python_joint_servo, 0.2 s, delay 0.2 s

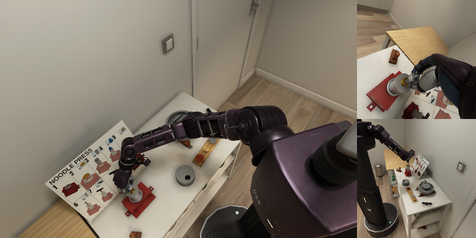R joints 19 40 -18 73 72 -59 -52, 492 -290 219, 0 0 -100, 71 71 0, 18, tips 12 23 104, 20 53 105, 5 54 105, -9 36 47, -18 35 42. Torso joints 929. Base. Camera 315 74 1097, -11 -59 -80, -96 27 -7
arm.servo_j([0.330, 0.706, -0.307, 1.281, 1.253, -1.038, -0.908])
arm.gripper.move(0.018)
arm.move_thumb(0.012, 0.023, 0.104)
arm.move_index(0.020, 0.053, 0.105)
arm.move_middle(0.005, 0.054, 0.105)
arm.move_ring(-0.009, 0.036, 0.047)
arm.move_little(-0.018, 0.035, 0.042)
torso.move(0.929)
base.move(0.000, 0.000, 0.000)

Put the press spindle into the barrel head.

arm.servo_j([0.241, 0.699, -0.274, 1.411, 1.025, -0.931, -0.515])
arm.gripper.move(0.003)
arm.move_thumb(0.013, 0.042, 0.098)
arm.move_index(0.018, 0.045, 0.102)
arm.move_middle(0.005, 0.044, 0.101)
arm.move_ring(-0.009, 0.035, 0.047)
arm.move_little(-0.018, 0.034, 0.043)
